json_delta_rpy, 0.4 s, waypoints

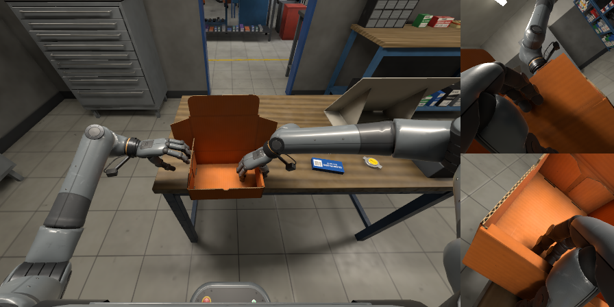R 508 -88 821, 1 -8 -100, 0 100 -8, 57, tips 17 11 123, 27 89 124, 6 81 124, -15 76 121. L 501 179 914, 4 -61 -79, -6 79 -61, 60, tips 17 -9 124, 27 -84 125, 6 -86 125, -16 -85 121. Base. Head 0 49. Camera 125 1 1392, 66 0 -75, 0 -100 0

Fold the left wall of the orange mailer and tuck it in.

{"right": {"position": {"x": 0.3, "y": -7.0, "z": -13.9}, "rotation": {"roll": -2.5, "pitch": -0.1, "yaw": -0.1}, "grip": 0.56, "thumb": {"thumb_x": 0.0, "thumb_y": 0.2, "thumb_z": 0.0}, "index": {"index_x": -1.0, "index_y": -8.0, "index_z": 0.6}, "middle": {"middle_x": 0.0, "middle_y": 0.2, "middle_z": 0.0}, "ring": {"ring_x": -0.3, "ring_y": -0.2, "ring_z": 0.0}}, "left": {"position": {"x": 4.8, "y": -41.2, "z": -19.4}, "rotation": {"roll": -2.0, "pitch": 0.2, "yaw": 0.0}, "grip": 0.63, "thumb": {"thumb_x": 0.2, "thumb_y": -0.5, "thumb_z": 0.0}, "index": {"index_x": -0.1, "index_y": -2.8, "index_z": 0.0}, "middle": {"middle_x": 0.0, "middle_y": 0.9, "middle_z": 0.5}, "ring": {"ring_x": -0.1, "ring_y": -0.2, "ring_z": 0.0}}, "base": {"forward": -0.1, "left": 0.0, "turn_left": 0.0}, "head": {"pan": 0.6, "tilt": 0.0}}
